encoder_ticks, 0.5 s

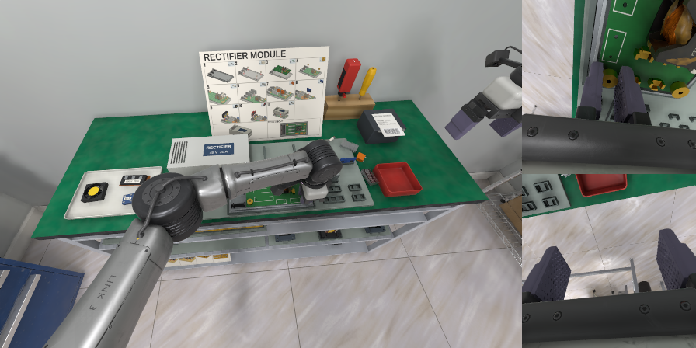R joints 102 68 -82 87 94 -109 20, 506 -494 282, 0 0 -100, 0 -100 0, 94. L joints 79 -9 -90 69 79 -88 -10, 495 -164 46, 0 0 -100, 100 3 0, 16. Torso joints 281. Camera 230 -6 587, 55 -5 -84, -9 -100 0
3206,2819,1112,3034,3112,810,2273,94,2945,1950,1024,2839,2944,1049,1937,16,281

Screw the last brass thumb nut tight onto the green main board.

3209,2817,1112,3032,3112,807,2273,94,2963,1948,1003,2836,2972,1064,1489,9,279
